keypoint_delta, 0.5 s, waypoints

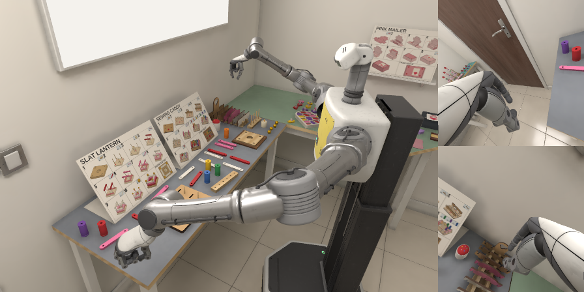R 112 585 1770, -4 100 2, -86 -5 51, 8, tips 16 33 134, 17 68 136, 7 47 81, -11 44 71. L -234 747 560, 0 100 0, 96 0 28, 6, tips 17 -34 123, 18 -67 124, 7 -47 80, -11 -43 71. Base. Camera 1720, 1 52 85, 100 -2 0

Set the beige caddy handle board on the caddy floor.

R402615602487500508495498503t500500500i500500500m500500500r500500500 L500500500495500499504500502t500500500i500501500m500500500r500500500 B500500500
